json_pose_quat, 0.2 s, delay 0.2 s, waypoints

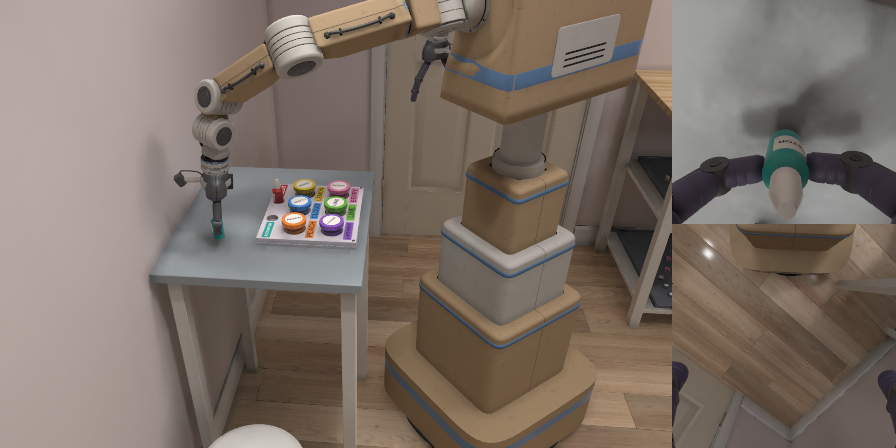R 360 -22 938, -2 0 -100, 0 100 0, 126, tips 0 -74 146, 0 74 147. L 221 716 818, 3 8 -100, 93 -38 0, 21, tips 0 20 129, 0 -17 129. Base. Camera -885 1088 1559, 71 -44 -54, -54 -84 -2
{"right": {"position": [0.360, -0.022, 0.938], "rotation": [0.011, 0.000, -1.000, 0.000], "gripper": 0.126, "thumb": [0.000, -0.074, 0.146], "index": [0.000, 0.074, 0.147]}, "left": {"position": [0.221, 0.716, 0.818], "rotation": [0.026, -0.829, -0.558, -0.034], "gripper": 0.021, "thumb": [0.000, 0.020, 0.129], "index": [0.000, -0.017, 0.129]}, "base": [0.000, 0.000, 0.000]}

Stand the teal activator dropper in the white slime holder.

{"right": {"position": [0.359, -0.022, 0.938], "rotation": [0.011, -0.001, -1.000, -0.001]}, "left": {"position": [0.216, 0.603, 0.842], "rotation": [0.025, -0.828, -0.558, -0.039], "gripper": 0.006, "thumb": [0.000, 0.011, 0.126], "index": [0.000, -0.004, 0.123]}, "base": [-0.001, 0.000, 0.000]}
